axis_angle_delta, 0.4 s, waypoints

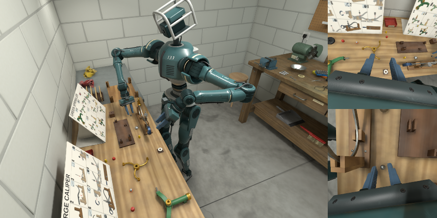R 355 -163 34, 1 34 -94, 100 -2 0, 28. L 424 335 283, 59 -36 -72, -52 -86 0, 41. Base. Camera 822 936 896, -48 -66 -58, -80 60 -2

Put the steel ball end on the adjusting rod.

right position: 0.0 0.5 -2.1; rotation: -0.37 0.47 0.80 0.6
left position: 0.0 0.0 0.0; rotation: 0.48 -0.39 -0.79 0.2
base: -0.1 0.0 0.0
